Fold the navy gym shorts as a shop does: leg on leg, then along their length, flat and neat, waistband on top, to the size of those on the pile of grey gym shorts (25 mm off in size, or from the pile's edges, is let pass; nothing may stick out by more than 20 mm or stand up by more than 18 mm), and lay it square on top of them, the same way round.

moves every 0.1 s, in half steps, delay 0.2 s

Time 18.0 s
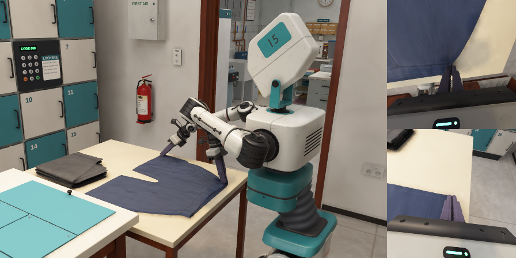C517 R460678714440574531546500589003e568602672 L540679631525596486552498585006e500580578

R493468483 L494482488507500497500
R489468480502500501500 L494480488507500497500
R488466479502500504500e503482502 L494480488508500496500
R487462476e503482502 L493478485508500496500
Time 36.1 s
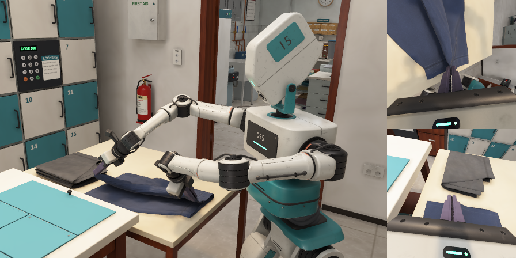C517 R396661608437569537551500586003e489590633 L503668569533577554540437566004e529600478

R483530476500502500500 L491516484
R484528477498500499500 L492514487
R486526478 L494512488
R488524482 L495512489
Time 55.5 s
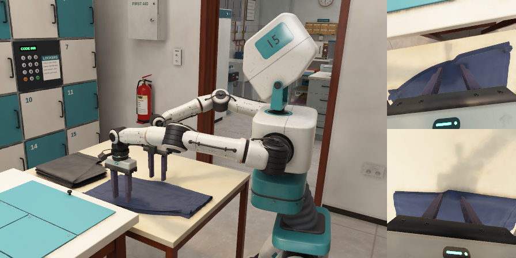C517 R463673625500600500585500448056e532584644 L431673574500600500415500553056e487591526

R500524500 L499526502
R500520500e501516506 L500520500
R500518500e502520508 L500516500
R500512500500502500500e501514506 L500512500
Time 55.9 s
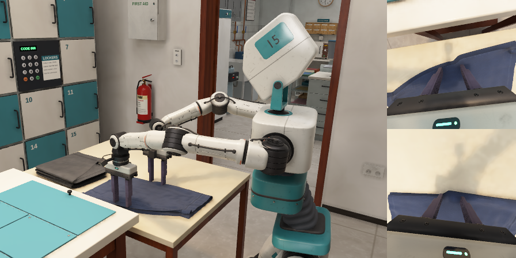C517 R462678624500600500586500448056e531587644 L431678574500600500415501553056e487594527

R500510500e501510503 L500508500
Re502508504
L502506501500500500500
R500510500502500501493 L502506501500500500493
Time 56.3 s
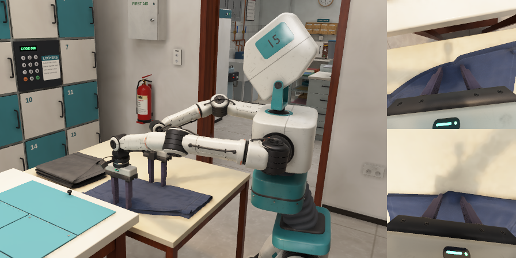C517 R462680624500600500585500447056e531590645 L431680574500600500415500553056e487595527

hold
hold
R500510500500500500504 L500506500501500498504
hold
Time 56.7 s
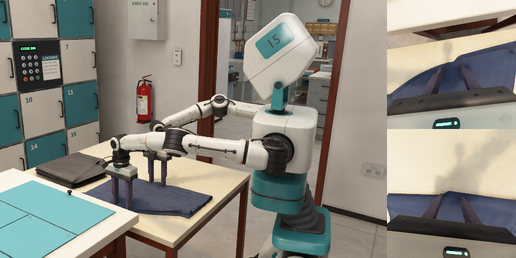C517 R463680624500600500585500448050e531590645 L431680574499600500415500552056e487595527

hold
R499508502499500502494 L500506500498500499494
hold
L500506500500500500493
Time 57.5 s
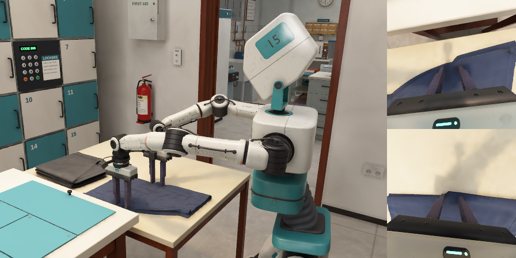C517 R463680624500600499585499447044e531590645 L431680574500600500415500552043e487595527

hold
hold
hold
hold
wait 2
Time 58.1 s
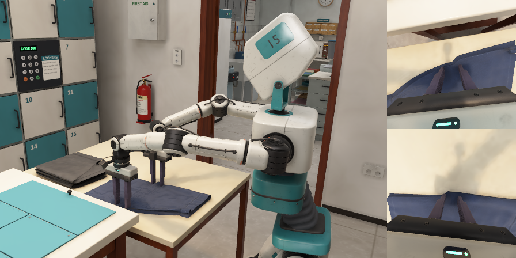C517 R463680624500600500585500447037e531590645 L431680574500600500415499552044e487595526

R499510502500500500494 L500506500498500499493
hold
hold
hold
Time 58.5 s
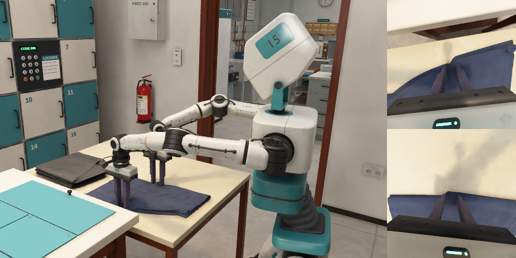C517 R463680624501600500585499447037e531590645 L431680574500600500415500552031e487595527

R499510502502498501493 L500506500500500500494
hold
R499510502500500500500
hold
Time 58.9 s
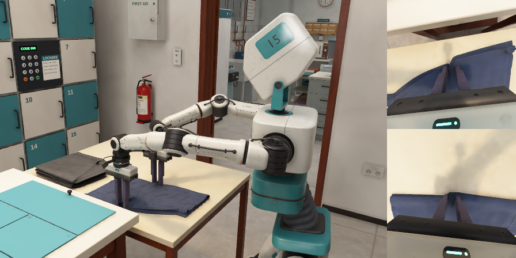C517 R463680624500600500585500448025e531590645 L431680574500600500415500553025e487595527

R499510502500500500494 L500508500500500500493
hold
hold
hold
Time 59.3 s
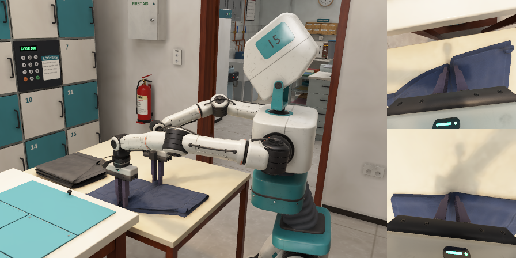C517 R462679624500600500585500448021e531590645 L432680574499600500415499553019e487594526

R500510500500500500492 L498508499499500497494
hold
hold
hold
R503512502501500498493 L498508499499500502493
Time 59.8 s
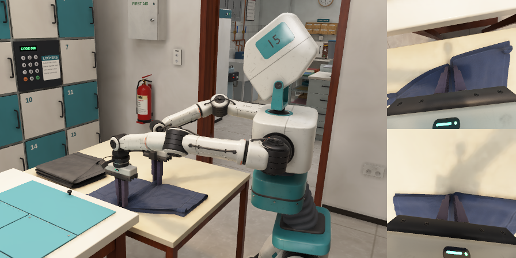C517 R462679624499600500585500448015e531590645 L431680574500600500415500553014e487595527

R503512502501500498493 L498508499499500502493
R502512504499500497495
R502512504499500497495
R503512502501500498495
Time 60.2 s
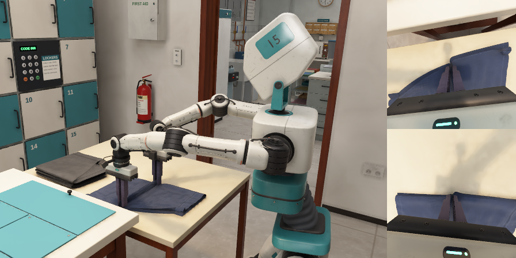C517 R462679624499600500585501448009e531590645 L431679574500600500415500553009e487595527

hold
hold
hold
hold
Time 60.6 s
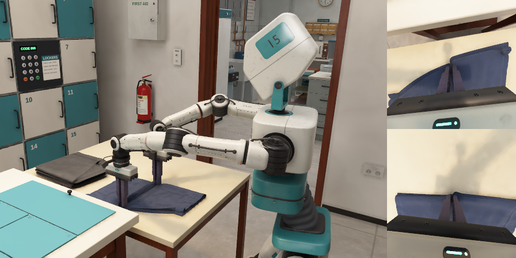C517 R462679624499600500585501448008e531590645 L431679574500600500415500553009e487595527

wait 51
R502506501 L498504499
R503500502 L498498499
R502492501 L499490497
R501482503 L501480498
R502474501 L500472500
R502470501 L500470500
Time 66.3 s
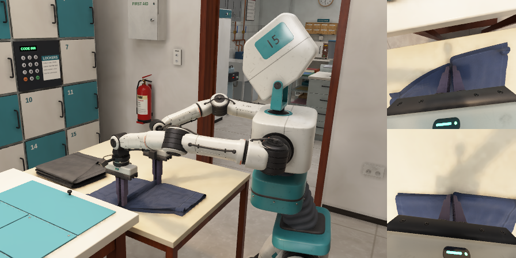C517 R462678624500600500585500448008e531589645 L431678574500600500415500553009e487594526

R502466501 L501468498
R500464500 L499466497
R500462500 L498462499
R500462500 L500460500
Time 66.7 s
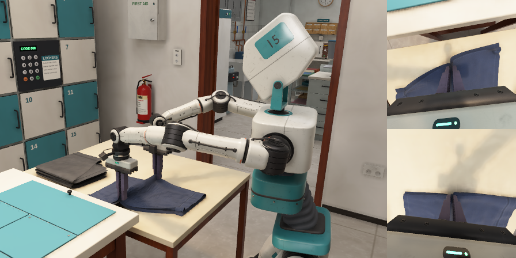C517 R463671624500600500585500448008e532585646 L432671574500600500415500553009e487590525

R500462500 L501460498
R502462501 L501462498
R503462499 L500464500
R502464501 L500464500
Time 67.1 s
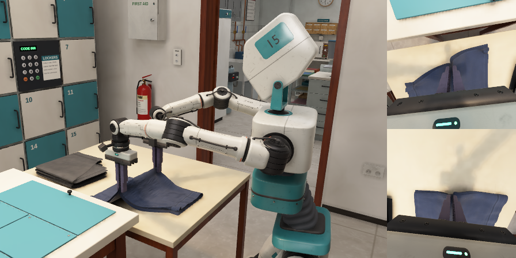C517 R463663624500600500585500448008e533581646 L432662573500600500415500553009e487585524

R500466500 L500466500
R500468500 L500468500
R500474500 L501472498
R502478501 L501478498
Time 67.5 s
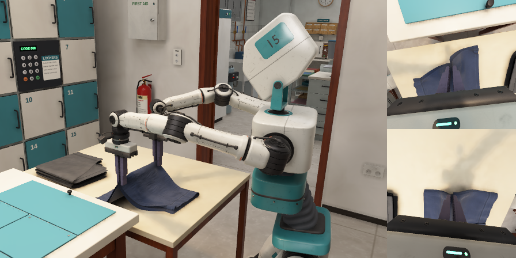C517 R463655624500600500585500448008e534577646 L432655574500600500415500553009e488582524

R502482501 L500482500
R500486500 L500486500
R500492500 L500492500
hold
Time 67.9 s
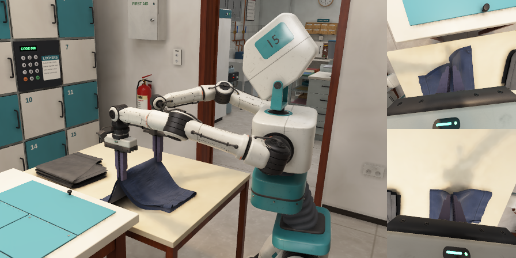C517 R463650624500600500585500448008e535575646 L432650574500600500415500553009e489580524

hold
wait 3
R500494500 L500494500
R500488500 L500488500
R500484500 L500484500
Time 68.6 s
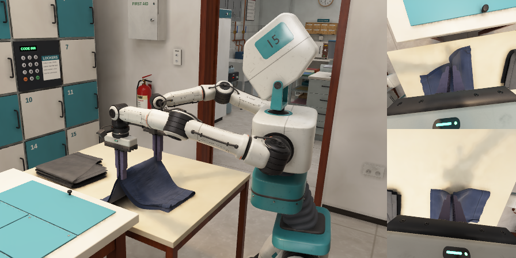C517 R463650624500600500585500448008e535575645 L432650574500600500415500553009e489579525

R500482500 L501482498
R501480498 L501480498
R501478498 L499478497
R503474499 L501474498
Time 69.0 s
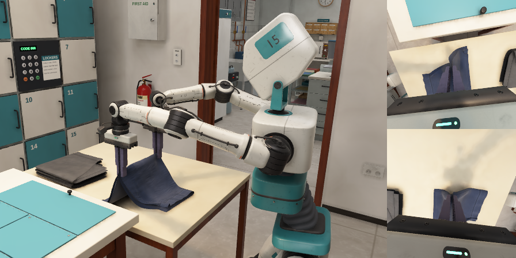C517 R463646624500600500585500448008e535573645 L432646573500600500415500553009e489578525

R503472499 L503472499
R502472501 L501470498
R503470499 L501470498
R504468498 L502468497
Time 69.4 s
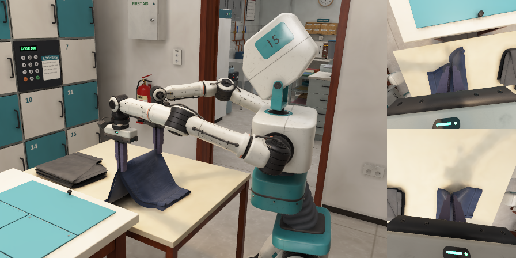C517 R463640624500600500585500448008e536571644 L432640573500600500415500553009e490576525

R504466498 L504466498
R504464498 L504464498
R504462498 L504464498
R507462497 L508462496
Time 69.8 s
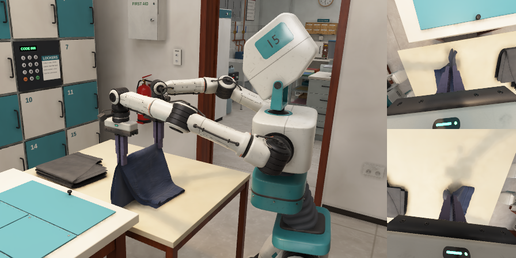C517 R464634624500600500585500448008e536569643 L433634573500600500415500553009e491573526

R509460497 L508460496
R511456495 L511456495
R512456496 L513456495500498500500
R516456494500498500500 L518456491
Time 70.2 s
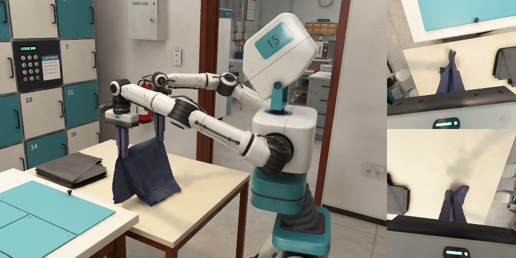C517 R465625623500600500585500448008e538565642 L434625572500600500415500553009e492570526

R519456494 L521456490
R523456494 L523458492
R523460494 L526460491498498499500
R523466494500498500500 L527464492e515470481
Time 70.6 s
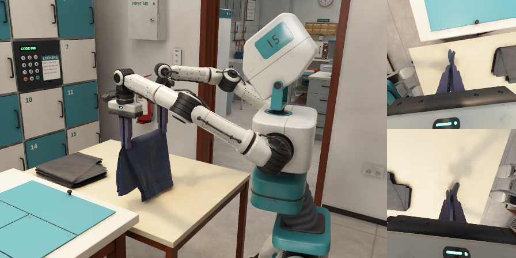C517 R469615622500600500586500448008e540560642 L438615570500600500415500552009e494564523

R527470497500496500500 L531468494500496500500
R532470503500496500500 L538472497
R538472509499496497500 L547474503501496498500
R541474514499494497500 L552474509501494498500
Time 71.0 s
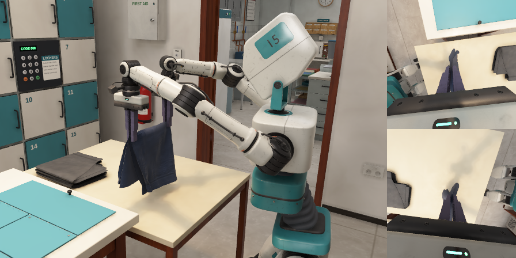C517 R475608621499600500587501450008e544555644 L445608569499600500413500550009e497558519

R545476519500492500500e540474533 L555476512500492500500
R547480523500492500500 L560480515498492499500
R549482524500494500500 L561482518498494499500
R547488523500494500500 L558488518500494500500
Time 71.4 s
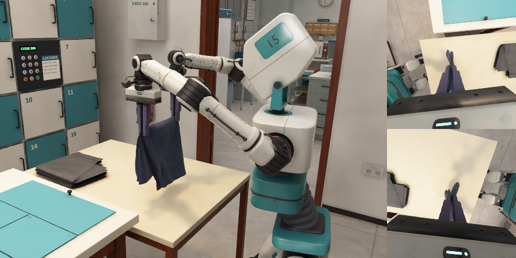C517 R484603624500600500589500454008e551550650 L456603571500600500411500546009e500552513

R546490522501492498500 L557490515501492498500
R541494521499492497500 L554494513501494498500
R540496520498494499500 L551498514500494500500
R540498520500494500500 L549498517500494500500
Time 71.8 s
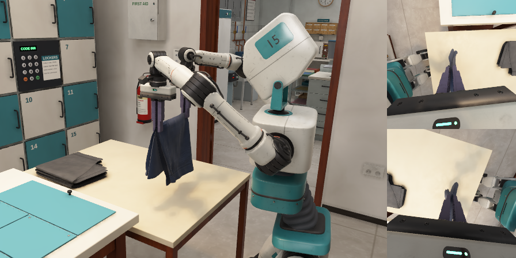C517 R494600629500600500591500459008e560547659 L469600575500600500409500541009e504548510

R540498520500494500500 L549496517498494499500
R535498520501494498500 L549498514499494497500
R534498521501494498500 L546500515501494498500e516484501
R532498520 L543498515500496500500
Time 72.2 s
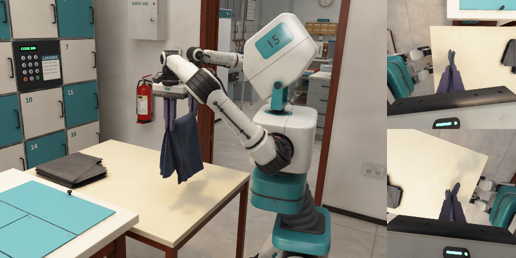C517 R502600634500600500593500462008e568547666 L480600578500600500407500537009e507545509

R534498518500496500500 L540498516500496500500
R531498519500494500500 L539498515500496500500
R527498517500494500500 L535498512500494500500
R526500515501496498500 L532498513
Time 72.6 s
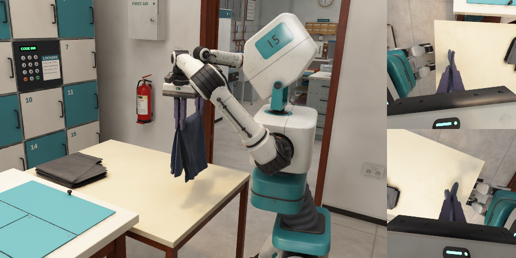C517 R510600638500600500594500466008e574547671 L489600582500600500406500534009e510541510

R523500516501496498500 L531500512501496498500
R521500515500496500500 L528500512
R519498511 L525498510500498500500
R518498510500498500500 L521500508498498499500
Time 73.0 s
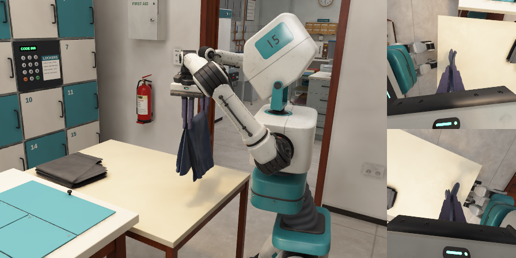C517 R515600641500600500595500469008e579548675 L496600584500600500405500531009e512539511

R513500509 L517500507500496500500
R508500506501498498500 L509500504500498500500
hold
R500498500500498500500
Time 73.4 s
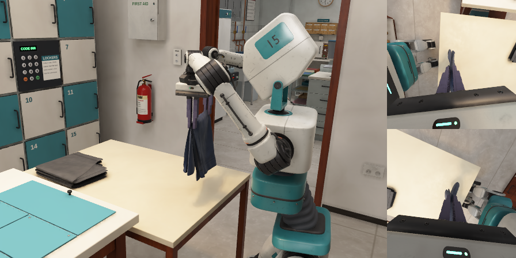C517 R518600643500600500595500470008e583550677 L501600586500600500404500529009e514538512

hold
hold
hold
hold
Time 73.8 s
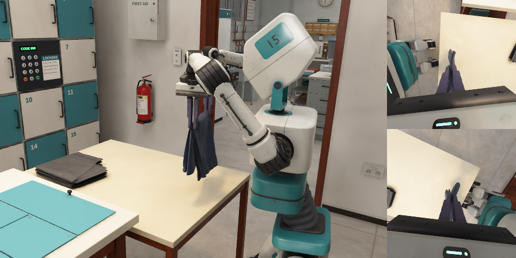C517 R518600643500600500596500470008e583550677 L501600586500600500405500530009e514538513

hold
R500500500
hold
hold
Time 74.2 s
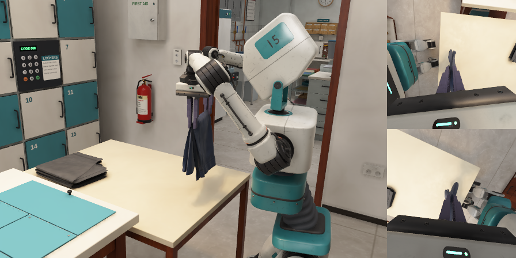C517 R518600643500600500596500470008e583550677 L501600586500600500405500530009e514538513

hold
hold
hold
hold
